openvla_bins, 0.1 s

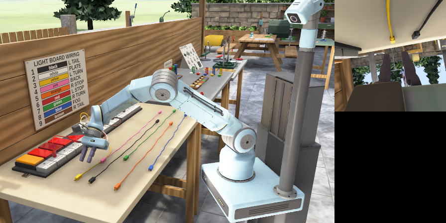R -327 183 1165, -25 87 -43, 94 11 -31, 22. Base. Camera 1460, 0 -94 -33

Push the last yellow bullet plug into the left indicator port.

128 129 128 128 130 128 77 128 128 128
